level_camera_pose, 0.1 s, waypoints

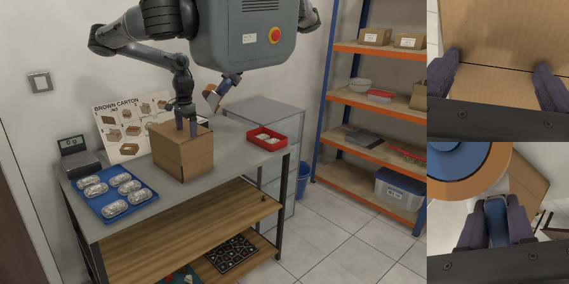R 22 431 1444, -60 68 -41, 79 59 -18, 26. L -134 508 1153, 0 100 0, -64 0 77, 94. Base. Camera 714, -2 44 90, 100 3 0
R505608611440568459579559482026 L467627538500600500436500577094 B500500500

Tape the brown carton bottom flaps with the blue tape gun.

R488598602433564462574557465000
